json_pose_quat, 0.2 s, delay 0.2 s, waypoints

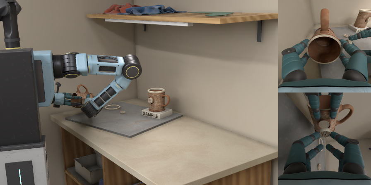R 391 -328 910, 99 -8 -13, 11 -21 97, 24, tips 18 -19 131, 19 21 131, -19 11 129, -19 -11 129. L 459 -248 922, 40 -89 -23, -91 -41 0, 71, tips 19 43 131, 19 -45 131, -19 -47 131, -19 45 131. Base. Camera -1690 -241 1463, 96 -16 -24, -18 -98 -4
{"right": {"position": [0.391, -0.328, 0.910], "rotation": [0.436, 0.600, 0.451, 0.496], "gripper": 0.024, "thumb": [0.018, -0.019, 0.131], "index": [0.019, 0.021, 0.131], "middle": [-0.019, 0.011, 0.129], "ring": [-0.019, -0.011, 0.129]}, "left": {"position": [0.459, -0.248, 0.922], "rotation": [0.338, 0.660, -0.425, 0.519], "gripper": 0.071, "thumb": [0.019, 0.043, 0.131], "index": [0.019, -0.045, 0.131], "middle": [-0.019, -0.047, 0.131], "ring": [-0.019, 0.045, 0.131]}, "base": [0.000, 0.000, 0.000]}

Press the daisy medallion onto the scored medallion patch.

{"right": {"position": [0.393, -0.326, 0.910], "rotation": [0.441, 0.602, 0.443, 0.497], "gripper": 0.009, "thumb": [0.018, -0.015, 0.130], "index": [0.019, 0.013, 0.129], "middle": [-0.019, 0.012, 0.129], "ring": [-0.019, -0.012, 0.129]}, "left": {"position": [0.459, -0.248, 0.923], "rotation": [0.342, 0.659, -0.421, 0.521], "gripper": 0.057, "thumb": [0.019, 0.005, 0.121], "index": [0.020, 0.014, 0.109], "middle": [-0.018, 0.014, 0.109], "ring": [-0.018, -0.014, 0.109]}, "base": [0.000, 0.000, 0.001]}
